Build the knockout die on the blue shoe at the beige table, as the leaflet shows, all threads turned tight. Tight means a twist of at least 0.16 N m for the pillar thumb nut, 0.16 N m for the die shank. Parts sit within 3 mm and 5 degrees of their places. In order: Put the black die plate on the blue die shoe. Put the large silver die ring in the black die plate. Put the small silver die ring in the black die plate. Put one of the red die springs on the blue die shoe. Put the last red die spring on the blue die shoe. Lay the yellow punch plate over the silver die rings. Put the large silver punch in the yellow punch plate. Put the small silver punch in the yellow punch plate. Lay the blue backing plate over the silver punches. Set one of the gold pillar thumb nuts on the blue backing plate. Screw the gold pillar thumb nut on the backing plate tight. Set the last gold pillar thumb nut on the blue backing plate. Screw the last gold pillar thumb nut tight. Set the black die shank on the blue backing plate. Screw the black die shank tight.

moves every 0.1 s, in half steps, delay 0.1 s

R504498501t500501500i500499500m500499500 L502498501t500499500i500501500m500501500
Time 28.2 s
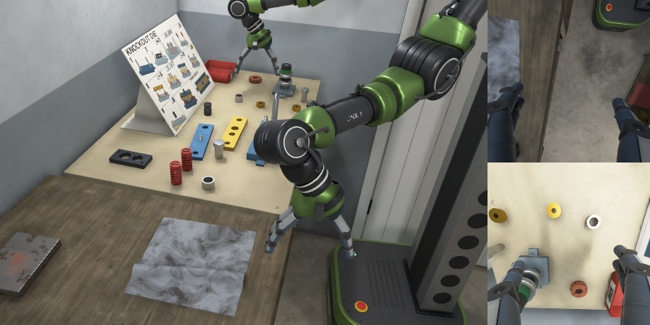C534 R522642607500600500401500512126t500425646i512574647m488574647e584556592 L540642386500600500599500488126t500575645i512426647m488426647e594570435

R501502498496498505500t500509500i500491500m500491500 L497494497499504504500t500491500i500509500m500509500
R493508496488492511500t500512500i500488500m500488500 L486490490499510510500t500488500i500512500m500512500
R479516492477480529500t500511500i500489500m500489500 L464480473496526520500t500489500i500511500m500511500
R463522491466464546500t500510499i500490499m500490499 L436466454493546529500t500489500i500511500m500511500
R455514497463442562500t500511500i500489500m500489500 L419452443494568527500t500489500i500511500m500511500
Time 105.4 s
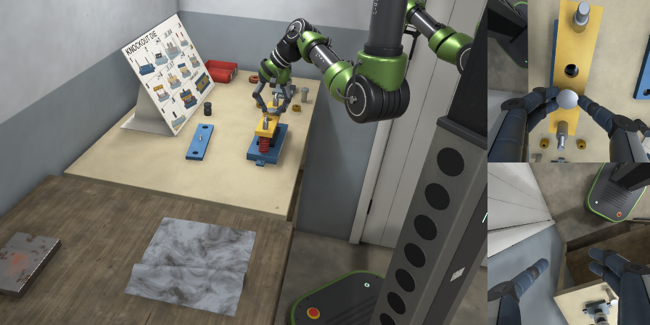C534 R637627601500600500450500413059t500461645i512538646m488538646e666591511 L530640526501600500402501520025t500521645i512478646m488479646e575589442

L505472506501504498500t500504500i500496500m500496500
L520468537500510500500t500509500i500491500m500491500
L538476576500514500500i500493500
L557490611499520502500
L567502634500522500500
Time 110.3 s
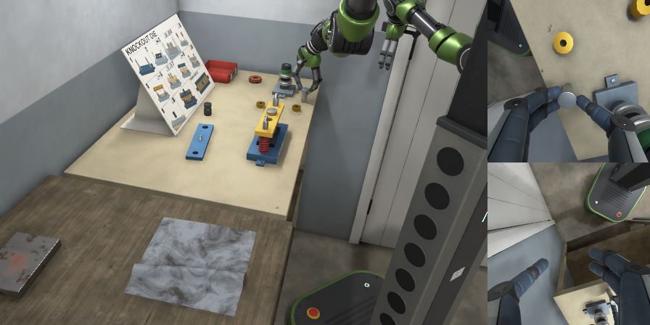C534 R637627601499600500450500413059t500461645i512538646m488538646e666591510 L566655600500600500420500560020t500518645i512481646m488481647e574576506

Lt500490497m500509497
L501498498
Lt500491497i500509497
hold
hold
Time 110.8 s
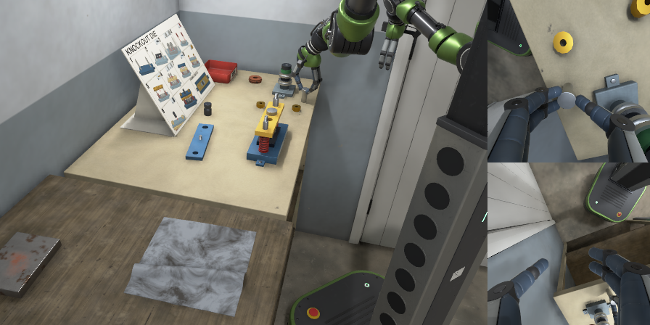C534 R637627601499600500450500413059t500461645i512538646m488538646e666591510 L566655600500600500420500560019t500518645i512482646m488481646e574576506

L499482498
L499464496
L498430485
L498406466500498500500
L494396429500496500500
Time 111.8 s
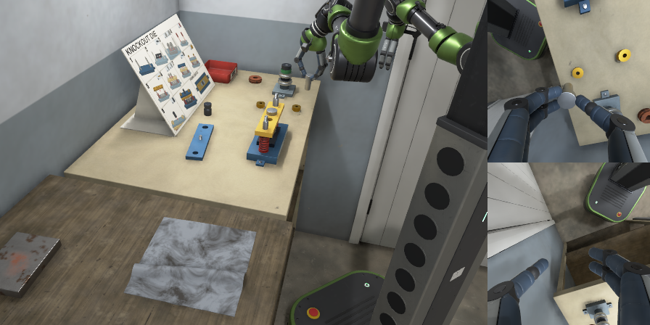C534 R637627601499600500450500413059t500461645i512538646m488538646e666591510 L565633579500600501417500555019t500518645i512482646m488481646e573586485

L458476340498488499500
L446476344498486499500
L432476349498486499500
L421476356498486499500
L409478363497486497500
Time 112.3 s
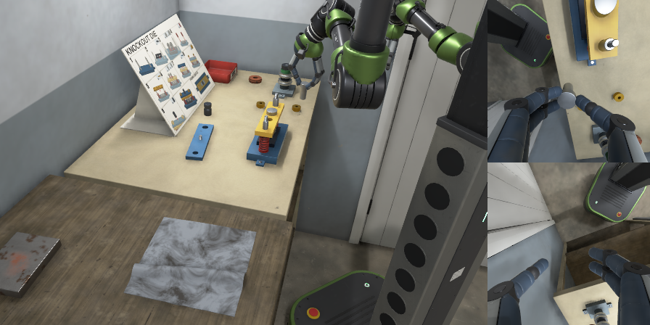C534 R637627601499600500450500413059t500461645i512538646m488538646e666591511 L555629549501600501412500548019t500518645i512482646m488481646e570591458

L400478371497488497500
L394480379497488497500
L392482385498488499500
L404492401498490499500
L424502419498492499500
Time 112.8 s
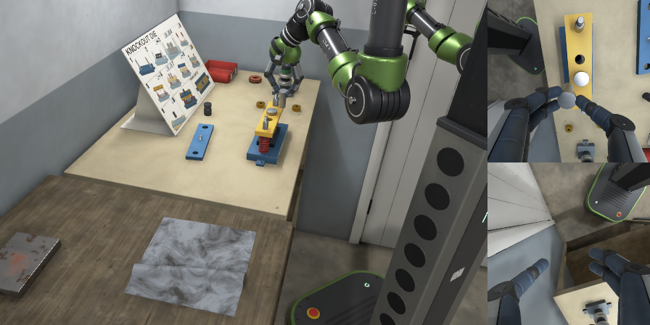C534 R637627601499600500450500413059t500461645i512538646m488538646e666591511 L535625525504600500409503541019t500518645i512482646m488481646e575589440

L451514448499494502500
L475522472499496502500
hold
L499512496
hold
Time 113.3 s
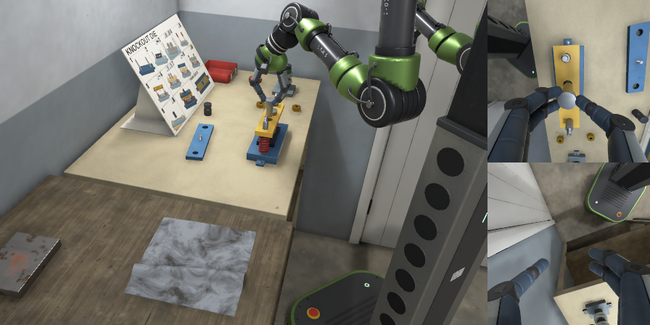C534 R637627601500600500450500413059t500461645i512538646m488538646e666591511 L527628517504600499407504538019t500518645i512482646m488481646e581588436

L501500498
hold
hold
L502500501496500501500
L505504504486500504500
L507506506481500507500
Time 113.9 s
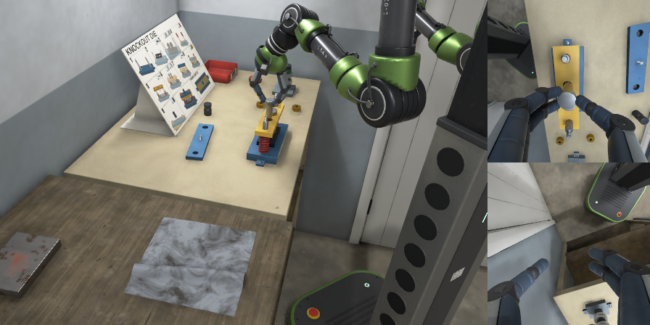C534 R637627601500600500450500413059t500461645i512538646m488538646e666591511 L527628517503600498407504537019t500518645i512482646m488481646e581588436

L509508505482500505500
L505506504
L504506501
L504506501500500500500
L501508498506500500500
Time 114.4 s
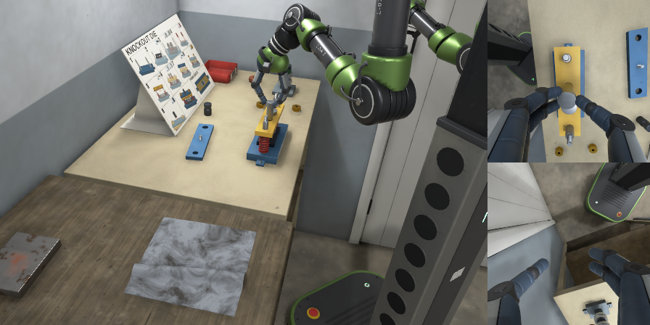C534 R637627601500600500450500413059t500461645i512538646m488538646e666591511 L528630518500599489407504537019t500518645i512482646m488481646e578589439

L500510494511500497500
L497510489514500494500
L497510489516500494500
L496510491514500496500
L500510494
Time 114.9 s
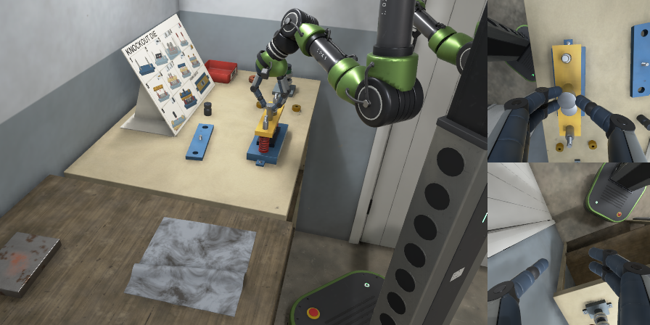C534 R637627601500600500450500413059t500461645i512538646m488538646e666591511 L527632517503600496407504537019t500518645i512482646m488481646e580588436

L501512496
L501512498
L501512498
L501512498
L501512496
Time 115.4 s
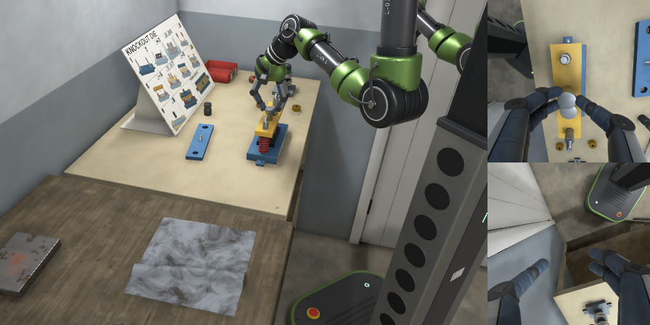C534 R637627601500600500450500413059t500461645i512538646m488538646e666591511 L527635517504600499407504538019t500518645i512482646m488481646e582588435

L501512496
L501512496
L501512498
L502512499
L502512499
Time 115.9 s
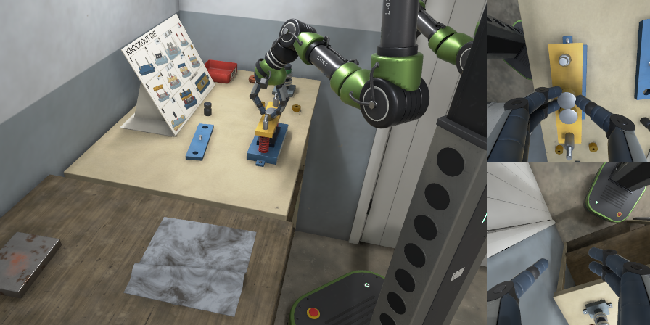C534 R637627601500600500450500413059t500461645i512538646m488538646e666591511 L527638516504600499407504537019t500518645i512482646m488481646e582587434

L502512499
L501512498
L501510498
hold
hold
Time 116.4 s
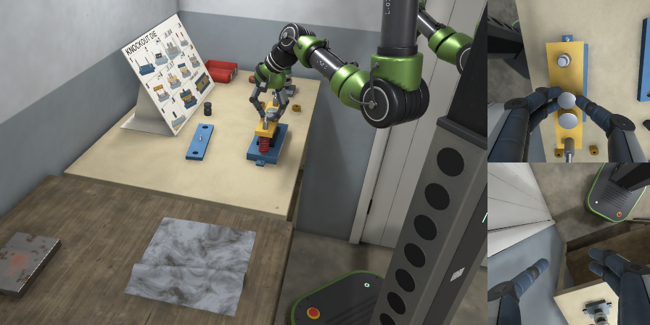C534 R637627601500600500450500413059t500461645i512538646m488538646e666591511 L527640517504600499407504537019t500518645i512482646m488481646e582587434

hold
Lt500494498i500507498m500507498
L501500498500498500500t500498499i500502499m500502499
Lt500501500i500499500m500499500
L501498498t500502500i500498500m500498500
L501484498t500504500i500497500m500497500
L494472498t500505500i500496500m500496500
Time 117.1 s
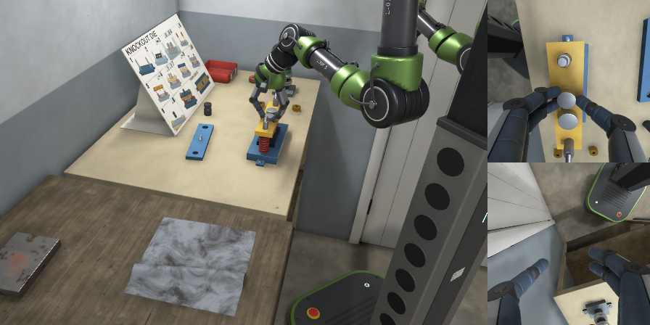C534 R637627601500600500450500413059t500461645i512538646m488538646e666591511 L527640517504600499407504537022t500519644i512480646m488479647e582587434

L460472503500496500500t500514501i500487500m500487500
L417482505499488502500t500521501i500480500m500480500
L376500510499482502500m500483500
L353512511499478504500t500512500
L342522512501476504500
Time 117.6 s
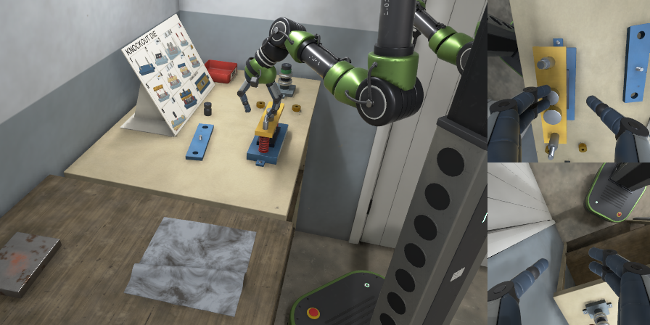C534 R637627601499600500450500413059t500461645i512538646m488538646e666591511 L518637517503600499405503532058t500538646i512463647m488462647e581589441

L338526511501474504500
L343538510501476504500
L354550507501476504500
L386564506501482504500
L420570504501486504500
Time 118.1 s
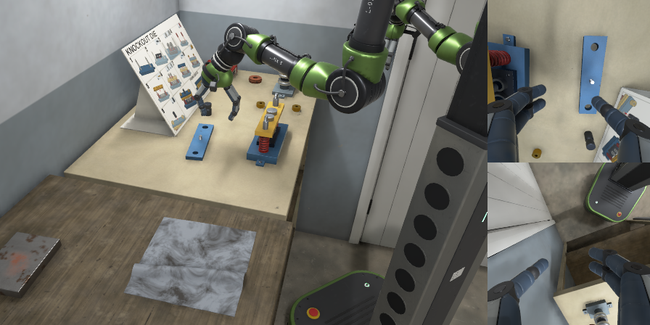C534 R637627601500600500450500413059t500461645i512538646m488538646e666591511 L487643520502600500401502517067t500543645i512459646m488458647e567591459

L458564502
L481550501
L496530501
hold
hold
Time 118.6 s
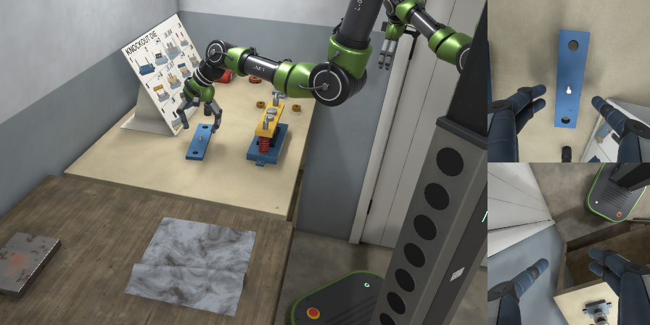C534 R637627601500600500450500413059t500461645i512538646m488538646e666591511 L477655521501600500401501511067t500543645i512459646m488458647e560590464

L502500499
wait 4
L502498499
hold
hold
L502510501t500498500i500501500m500501500
L502522501t500494500i500505500m500504500
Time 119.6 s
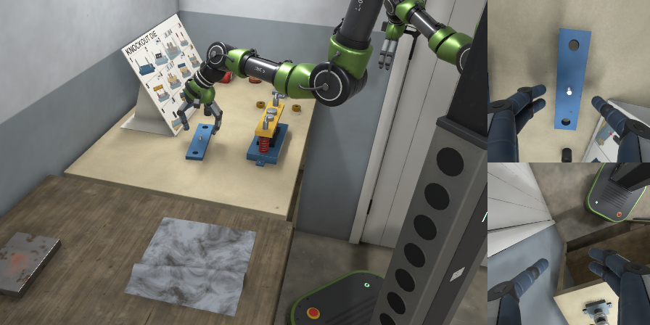C534 R637627601500600500450500413059t500461645i512538646m488538646e666591511 L477655521500600500401500511067t500543645i512459646m488458647e561590464

L500536500t500498500i500502500m500501500
L501544498499500502500t500494500i500506500m500506500
L501544498t500501500i500499500m500501500
L501538498t500501500i500499500
L501526498i500498500
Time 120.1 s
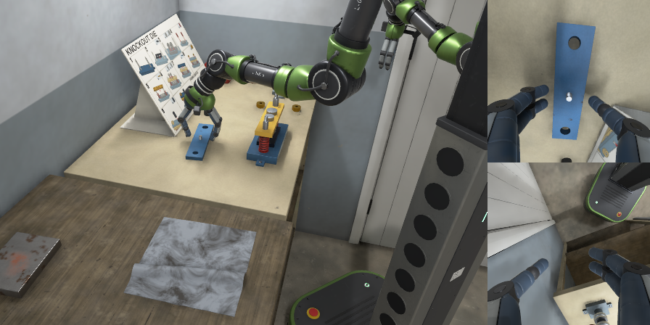C534 R637627601500600500450500413059t500461645i512538646m488538646e666591511 L477662521500600500401500511058t500538645i512463646m488462647e560590465

hold
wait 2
L502500499
hold
Lt500496500i500504500m500504500
Lt500488500i500512500m500512500
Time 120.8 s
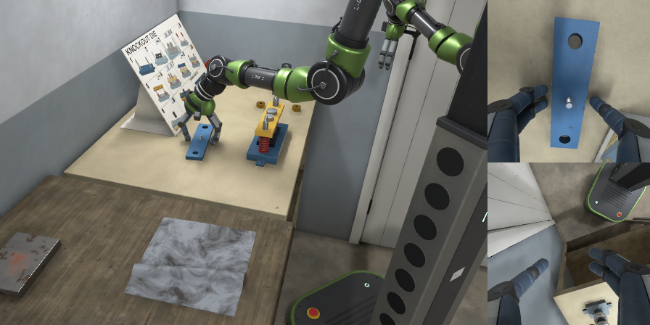C534 R637627601500600500450500413059t500461645i512538646m488538646e666591511 L477665521500600500401500511061t500540645i512461646m488462647e559590465

Lt500494500i500505500m500505500
Lt500485497i500511498m500512498
Lt500478493i500516496m500517496
Lt500476492i500518495m500518495
Lt500475492i500519495m500519495
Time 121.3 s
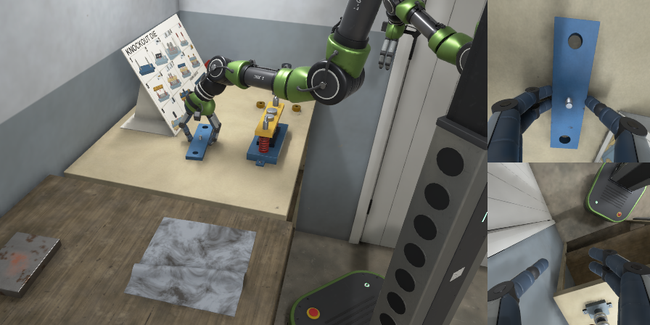C534 R637627601500600500450500413059t500461645i512538646m488538646e666591511 L477665521500600500401500511045t500531645i512469646m488469646e559590465

Li500520495m500520495
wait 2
L502484499
L502464499
L513430500500502500500
L525396501
L556372500500506500500
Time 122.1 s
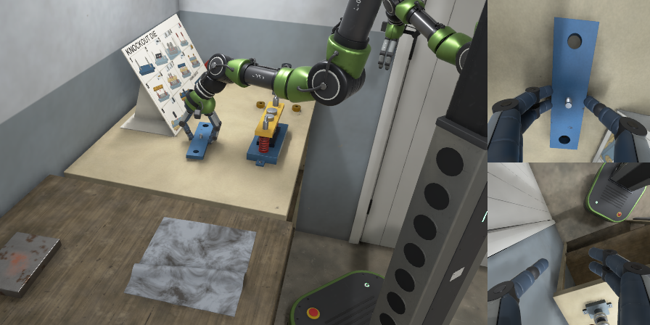C534 R636627601500600500450500413059t500461645i512538646m488538646e666591511 L477662521500600500401500511044t500531645i512470646m488470646e560590465

L586370498500506500500
L615382500500508500500
L634398500500510500500
L644414501500512500500
L648422500500512500500
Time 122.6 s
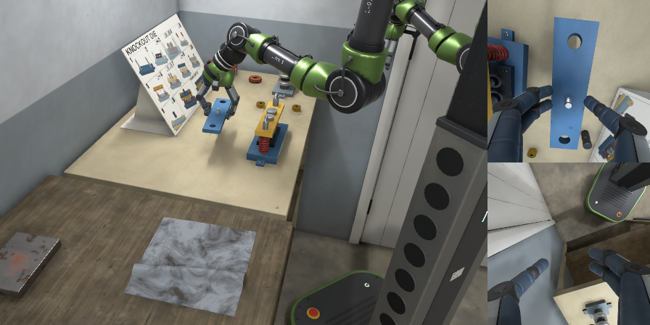C534 R637627601500600500450500413059t500461645i512538646m488538646e666591510 L493640521499600500401500515044t500531645i512470646m488470646e570591456

L650430500500512500500
L648436500501512498500
L632452499501510498500
L607470498501508498500
L570492498
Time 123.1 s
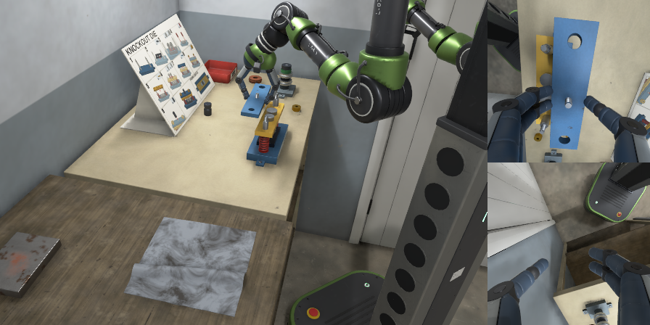C534 R637627601500600500450500413059t500461645i512538646m488538646e666591511 L521628521499600500403499523044t500531645i512469646m488469646e577589442

L536508498
L515512500
hold
hold
hold
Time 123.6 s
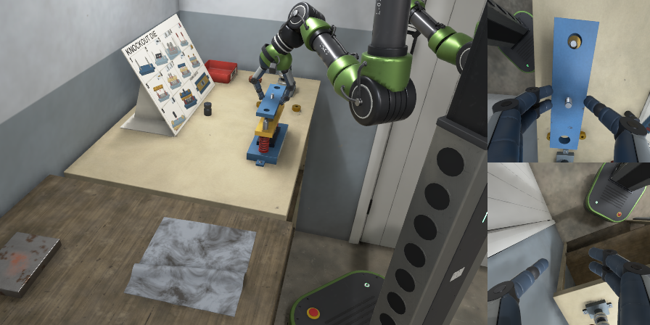C534 R637627601500600500450500413059t500461645i512538646m488538646e666591511 L529629522499600500403499525044t500531645i512469646m488469646e577589438

hold
hold
L501496498499500498500
L501500498497500497500
L501502498
L501506498
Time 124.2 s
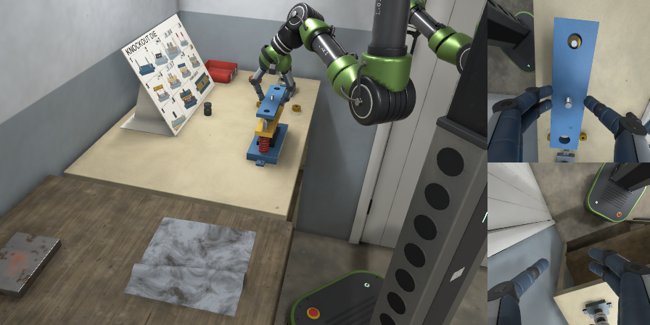C534 R637627601500600500450500413059t500461645i512538646m488538646e666591511 L529629521501600499403501525044t500531645i512469646m488469646e577589438

L501506498
L501508498
L503508497
L503508497
L502508499
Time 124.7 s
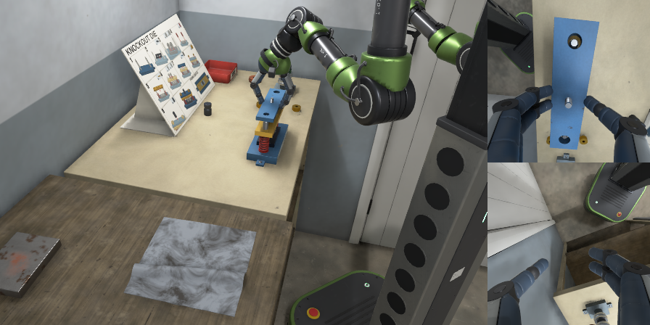C534 R637627601500600500450500413059t500461645i512538646m488538646e666591511 L529632521501600498403501525044t500531645i512469646m488469646e577589438

L501508498
L501508498
L501508498
L502506499
L502506499
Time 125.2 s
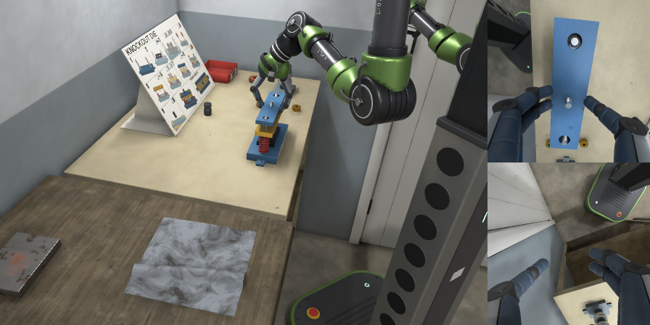C534 R637627601500600500450500413059t500461645i512538646m488538646e666591511 L529635521501600498403501525044t500531645i512469646m488469646e577589438

L503508497
L501508498
hold
hold
Lt500477493
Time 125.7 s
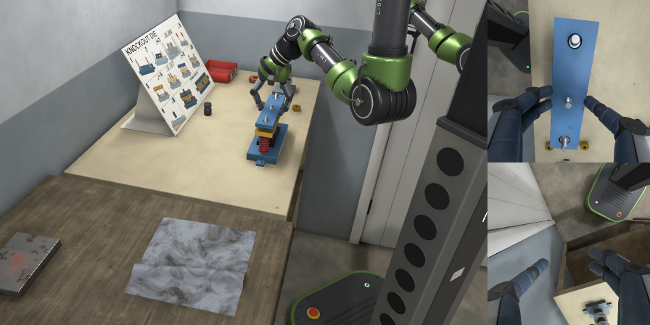C534 R637627601500600500450500413059t500461645i512538646m488538646e666591511 L529637521501600498403501525044t500531645i512469646m488469646e577589438

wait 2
L503500497t500488497i500510498m500510498
Lt500499500i500501500m500501500
Lt500502500i500499500m500499500
Lt500502500i500497500m500497500
L501500498t500503500i500496500m500496500
Lt500507500i500492500m500492500
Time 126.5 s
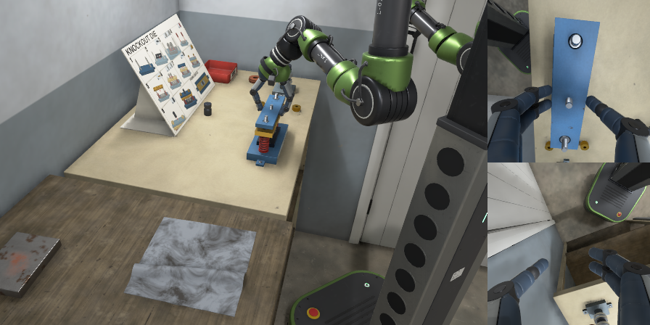C534 R637627601500600500450500413059t500461645i512538646m488538646e666591511 L530637521501600499403501525049t500534645i512467647m488467646e577589438

Lt500508500
Lt500506500
hold
Lt500500501
L501490498
L501476498
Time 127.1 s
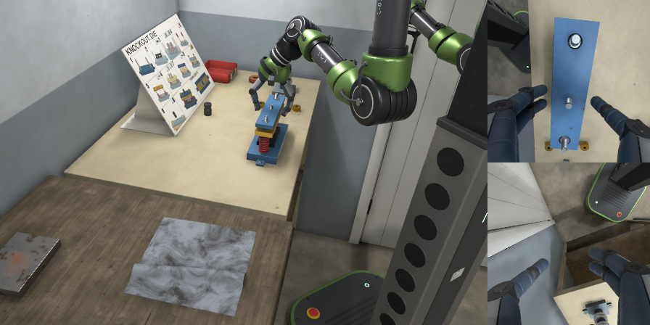C534 R637627601500600500450500413059t500461645i512538646m488538646e666591511 L529637521501600498403501525064t500541645i512460647m488460646e577589438

L499454510
L499434531500502500500
L497428566500506500500
L495440603500510500500
L493460631500514500500
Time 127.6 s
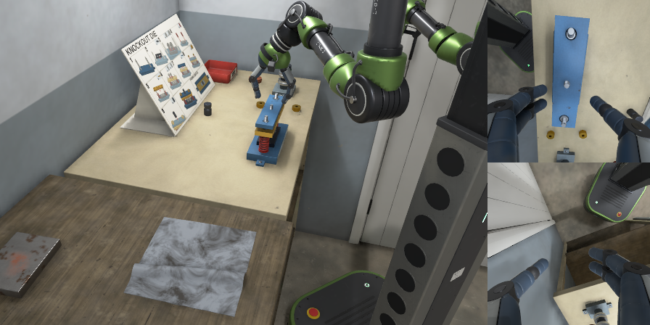C534 R637627601500600500450500413059t500461645i512538646m488538646e666591511 L529628527501600499404501526063t500541646i512460647m488460646e575590442

L491478650500514500500
L490488655502516501500
L491494658502516501500
L490500655504516501500
L492510656504514501500
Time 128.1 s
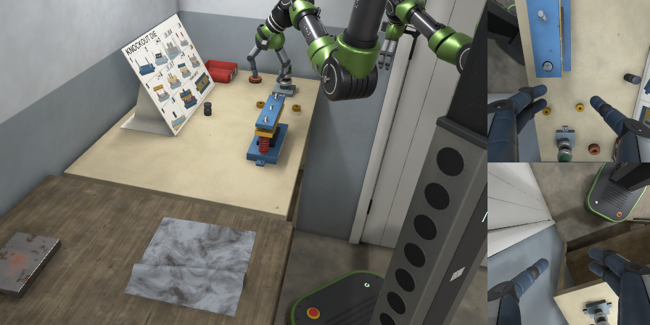C534 R637627601500600500450500413059t500461645i512538646m488538646e666591511 L527624556501600498407501536063t500541646i512460647m488460646e567590468

L491534645504514501500
L492564633502512501500
L494596605502510501500
L496622572
L497630539
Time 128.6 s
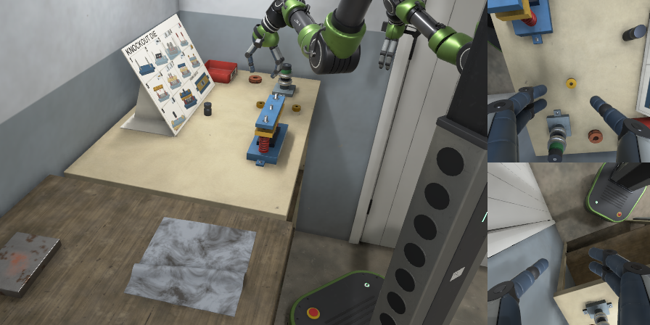C534 R637627601500600500450500413059t500461645i512538646m488538646e666591510 L526635583500600498410501544063t500541646i512460647m488460646e562584491

L498620514504502501500
L500596500
L501570496
L502544494
hold
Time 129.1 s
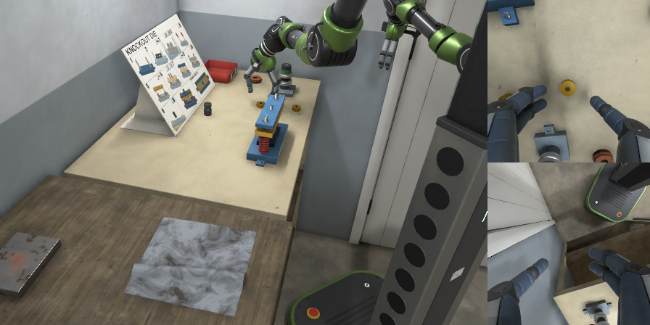C534 R637627601500600500450500413059t500461645i512538646m488538646e666591510 L525655587500600499411500545063t500541646i512460647m488460646e561581496

hold
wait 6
L499500498
hold
hold
hold
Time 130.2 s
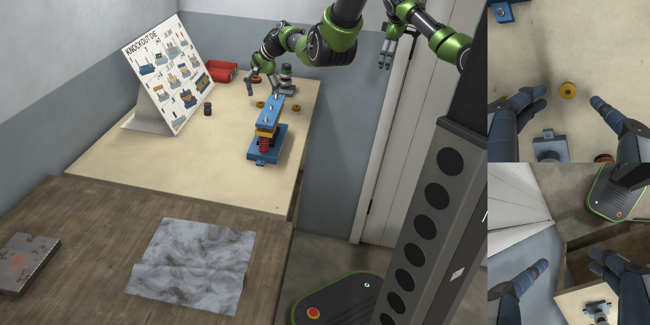C534 R637627601500600500450500413059t500461645i512538646m488538646e666591510 L525657586500600500411500545063t500541646i512460647m488460646e561581496

L501506498t500496500i500504500m500504500
L500514500t500495500i500505500m500505500
L502528501501500498500t500495500i500505500
L502536501t500495500i500505500m500505500
L501536498t500495500i500505500m500505500
L501530498i500505500m500505500
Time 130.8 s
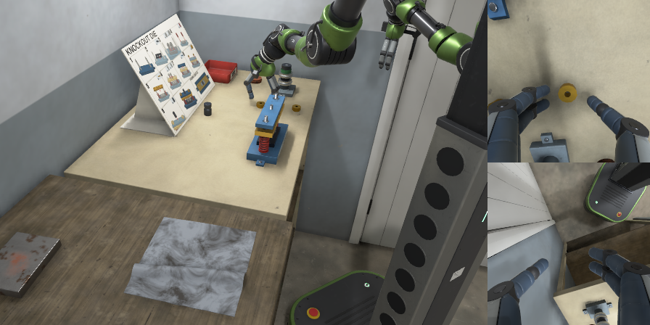C534 R637627601500600500450500413059t500461645i512538646m488538646e666591510 L525660587500600500411500545053t500536646i512465647m488465646e560580498

L501520498t500496499i500502500m500502500
L501510498t500490498i500507499m500507499
Lt500499500i500501500m500501500
hold
hold
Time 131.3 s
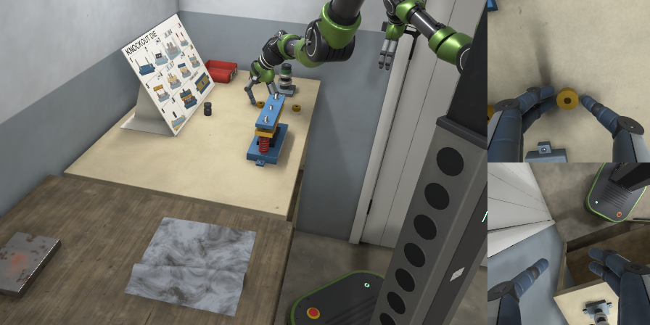C534 R637627601500600500450500413059t500461645i512538646m488538646e666591510 L525665587501600500411501545038t500527645i512472646m488472646e560580499

hold
Lt500495500i500504500m500504500
Lt500488500i500512500m500512500
Lt500488500
Lt500494500i500510500m500510500
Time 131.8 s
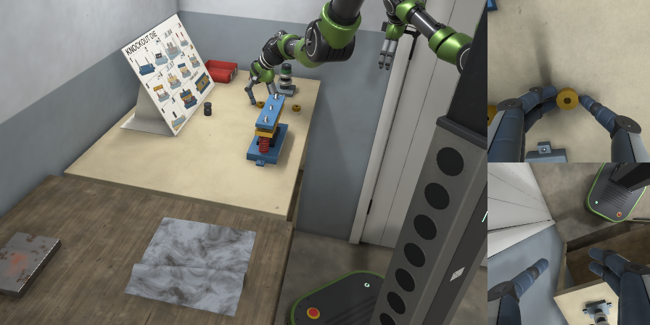C534 R637627601500600500450500413059t500461645i512538646m488538646e666591510 L525665587500600500411500545030t500523646i512476647m488476647e560580499

Lt500500499i500501500
Lt500495498i500504499m500502499
Lt500489496i500506497m500504498
hold
Li500507498m500505498
